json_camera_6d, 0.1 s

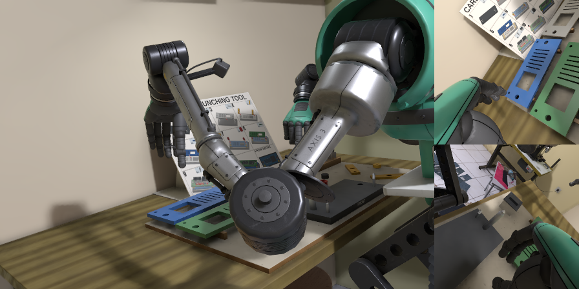R 238 20 1084, 9 99 14, -45 17 -88, 28, tips 15 25 124, 24 68 125, 7 68 126, -10 40 66, -21 40 59. L -81 25 842, 9 98 18, 24 15 -96, 96, tips 15 12 123, 21 -106 124, 4 -106 125, -13 -107 122, -28 -104 102. Base. Camera 1178, -9 -98 -18
{"right": {"position": [0.238, 0.020, 1.084], "rotation": [0.889, -0.013, -0.457, -0.449, 0.168, -0.878], "gripper": 0.028, "thumb": [0.015, 0.025, 0.124], "index": [0.024, 0.068, 0.125], "middle": [0.007, 0.068, 0.126], "ring": [-0.010, 0.040, 0.066], "little": [-0.021, 0.040, 0.059]}, "left": {"position": [-0.081, 0.025, 0.842], "rotation": [0.967, -0.126, 0.221, 0.239, 0.153, -0.959], "gripper": 0.096, "thumb": [0.015, 0.012, 0.123], "index": [0.021, -0.106, 0.124], "middle": [0.004, -0.106, 0.125], "ring": [-0.013, -0.107, 0.122], "little": [-0.028, -0.104, 0.102]}, "base": [0.000, 0.000, 0.000]}

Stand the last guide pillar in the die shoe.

{"right": {"position": [0.244, 0.016, 1.119], "rotation": [0.951, -0.045, -0.306, -0.295, 0.168, -0.941], "gripper": 0.028, "thumb": [0.015, 0.025, 0.124], "index": [0.024, 0.068, 0.125], "middle": [0.007, 0.067, 0.126], "ring": [-0.010, 0.040, 0.066], "little": [-0.022, 0.040, 0.058]}, "left": {"position": [-0.081, 0.025, 0.842], "rotation": [0.967, -0.126, 0.221, 0.239, 0.152, -0.959], "gripper": 0.096, "thumb": [0.015, 0.012, 0.123], "index": [0.021, -0.106, 0.124], "middle": [0.004, -0.106, 0.125], "ring": [-0.013, -0.107, 0.122], "little": [-0.028, -0.104, 0.102]}, "base": [0.000, 0.000, 0.000]}
